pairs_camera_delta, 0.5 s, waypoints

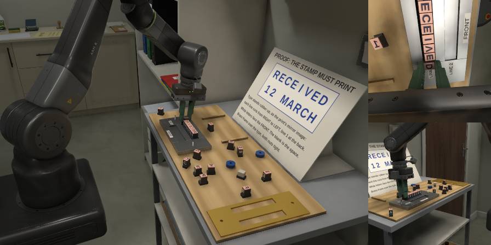R 4 -18 1130, -12 90 42, -94 3 -34, 17. Base. Camera 554, 0 -89 -46

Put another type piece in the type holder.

position x=-2 y=+5 z=+3 rotation rx=+2.3 ry=+3.2 rz=-6.0 grip=-5 | base forward=+0 left=+0 turn_left=+0.0
